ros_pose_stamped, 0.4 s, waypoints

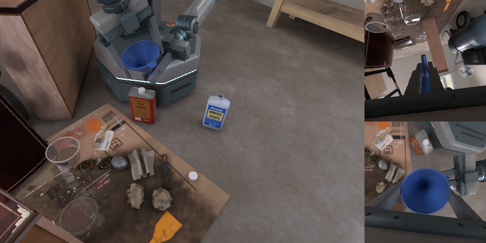R 430 -301 436, 0 34 -94, 1 94 34, 113. L 434 -289 376, 34 -88 -32, 94 32 12, 17. Camera 880 -560 748, -47 47 -74, 64 77 8
right_pose: {position: {x: 0.4297, y: -0.3012, z: 0.4363}, orientation: {x: -0.003, y: -0.985, z: -0.173, w: 0.001}}
right_gripper: {position: 0.1127}
left_pose: {position: {x: 0.4336, y: -0.2894, z: 0.3757}, orientation: {x: 0.500, y: 0.640, z: -0.299, w: 0.501}}
left_gripper: {position: 0.0172}

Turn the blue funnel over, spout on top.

right_pose: {position: {x: 0.4301, y: -0.3016, z: 0.4362}, orientation: {x: -0.003, y: -0.985, z: -0.173, w: 0.001}}
right_gripper: {position: 0.1280}
left_pose: {position: {x: 0.4335, y: -0.2889, z: 0.3756}, orientation: {x: 0.500, y: 0.639, z: -0.299, w: 0.501}}
left_gripper: {position: 0.0124}
